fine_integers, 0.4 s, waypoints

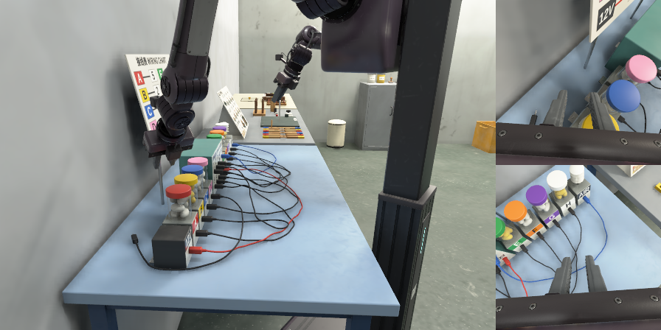R 495 -223 285, 53 0 -85, 0 -100 0, 20. L 390 445 193, 62 -25 -75, -32 -95 5, 32. Base. Camera -316 958 462, 60 -73 -31, -77 -63 0
49547,-22278,28459,30171,79,8729,1992,39016,44506,19305,27606,-4312,10375,3197,0,0,0

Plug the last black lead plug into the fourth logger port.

49570,-22250,28448,30176,74,8724,1992,38595,52508,15701,26786,-7036,9047,3197,-6,-6,0
